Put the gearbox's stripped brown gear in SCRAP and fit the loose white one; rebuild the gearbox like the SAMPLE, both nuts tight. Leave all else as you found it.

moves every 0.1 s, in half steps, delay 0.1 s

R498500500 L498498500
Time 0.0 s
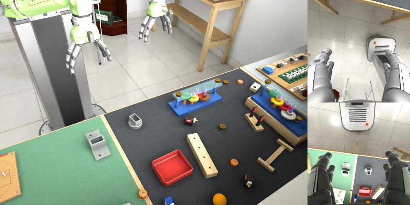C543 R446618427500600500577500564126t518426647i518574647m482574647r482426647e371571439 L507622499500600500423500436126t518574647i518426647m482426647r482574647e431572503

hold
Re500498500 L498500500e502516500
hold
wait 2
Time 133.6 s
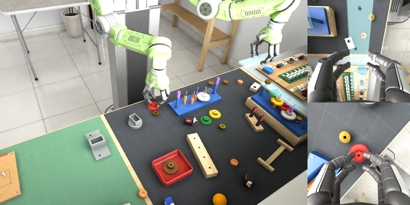C543 R510665430500600500409500542017t518484647i518517647m482516646r482484646e454607483 L630634477500600500451500587038t519526646i518473646m482473645r482527645e566592515

R500440502t500512495i500483493m500487494r500513494
R505412503t500511496i500485494
R511398504t500511496i500484494
R536406510r500505498
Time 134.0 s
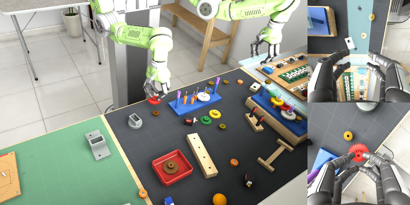C543 R510654430501600500410501543014t518485646i518515646m482506642r482494642e454605482 L630634477500600500451500587038t519526646i518473646m482473645r482527645e566592515

R566426517t500511496m500495498
R591456523
R606482526
R613496529
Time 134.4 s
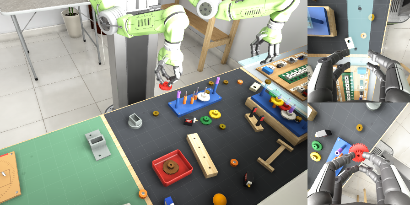C543 R526638434500600500409500542013t518486646i518515646m482506642r482494642e467598474 L630634477500600500451500587038t519526646i518473646m482473645r482527645e566592515

R611498530
R602500529
R590506525
R558520516
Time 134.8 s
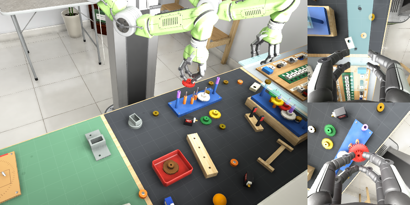C543 R550639440499600500409499542013t518486646i518515646m482506642r482494642e483595469 L630634477500600500451500587038t519526646i518473646m482473645r482527645e566592515

R528530507
R509522503
R500506500
hold
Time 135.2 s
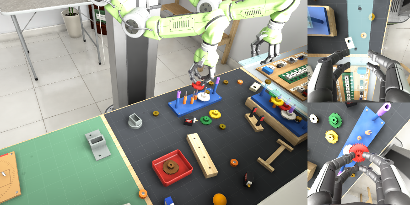C543 R556643442499600500409499543013t518486646i518515646m482506642r482494642e486596468 L630634477500600500451500587038t519526646i518473646m482473645r482527645e566592515

hold
R498508500
R498518500
R498528500
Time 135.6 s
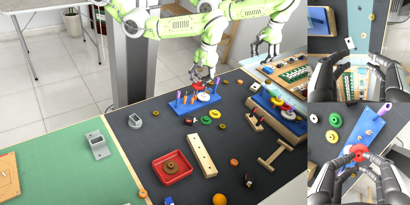C543 R556645442500600500409500542013t518486646i518515646m482506642r482494642e485597469 L630634478499600500451500587038t519526646i518473646m482473645r482527645e566592515

R498536500
R496546501
R496550503t500509497i500488496m500496499r500504499
R498536502t500503499i500496499m500499500r500501500
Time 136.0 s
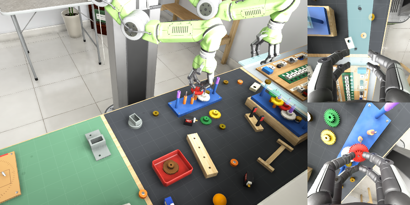C543 R556652442500600500409500542013t518486646i518515646m482506642r482494642e485599469 L630634477500600500451500587038t519526646i518473646m482473645r482527645e566592515

R496516503t500499500i500501500m500501500r500499500
R496504503i500501500
Rt500498500i500502500m500502500r500498500
R498500500t500498500i500502500m500503500r500497500
